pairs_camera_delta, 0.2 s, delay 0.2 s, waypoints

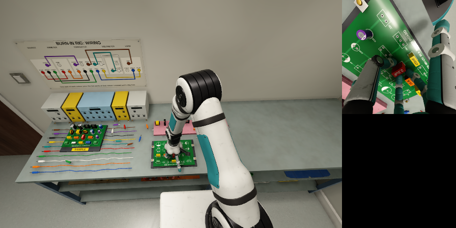R 15 259 955, 0 66 75, -100 2 -1, 29, tips 0 -23 146, 106 -35 136, 13 18 147, -13 18 146, -105 -34 136. Base. Camera 921, 0 -66 -75

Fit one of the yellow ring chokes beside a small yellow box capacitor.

position x=+10 y=-29 z=-21 grip=+1 thumb thumb_x=+0 thumb_y=+0 thumb_z=-1 index index_x=+8 index_y=-2 index_z=-7 middle middle_x=+0 middle_y=+0 middle_z=+0 ring ring_x=+0 ring_y=+0 ring_z=+0 little little_x=-8 little_y=-3 little_z=-7 | base forward=+0 left=+0 turn_left=+0.0
